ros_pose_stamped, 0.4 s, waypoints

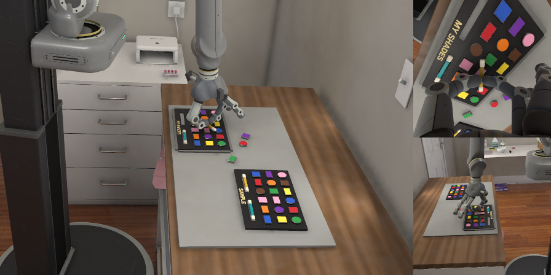R 441 101 42, 7 7 -100, 70 70 10, 1, tips 0 -14 158, 30 114 165, 0 10 160, -30 114 165. Base. Camera 517 -1406 899, -4 86 -52, 99 10 8
pose: {position: {x: 0.4411, y: 0.1014, z: 0.0422}, orientation: {x: 0.383, y: 0.922, z: 0.046, w: 0.020}}
gripper: {position: 0.0008}
thumb: {thumb_x: 0.0000, thumb_y: -0.0139, thumb_z: 0.1581}
index: {index_x: 0.0303, index_y: 0.1144, index_z: 0.1651}
middle: {middle_x: 0.0000, middle_y: 0.0101, middle_z: 0.1604}
ring: {ring_x: -0.0303, ring_y: 0.1143, ring_z: 0.1653}
base: {forward: 0.0000, left: 0.0000, turn_left: 0.000}

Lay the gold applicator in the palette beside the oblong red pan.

pose: {position: {x: 0.3733, y: 0.1490, z: 0.0396}, orientation: {x: 0.578, y: 0.815, z: 0.038, w: 0.029}}
gripper: {position: 0.0000}
thumb: {thumb_x: 0.0000, thumb_y: -0.0119, thumb_z: 0.1571}
index: {index_x: 0.0303, index_y: 0.1148, index_z: 0.1649}
middle: {middle_x: 0.0000, middle_y: 0.0083, middle_z: 0.1596}
ring: {ring_x: -0.0303, ring_y: 0.1143, ring_z: 0.1649}
base: {forward: 0.0006, left: 0.0000, turn_left: 0.000}
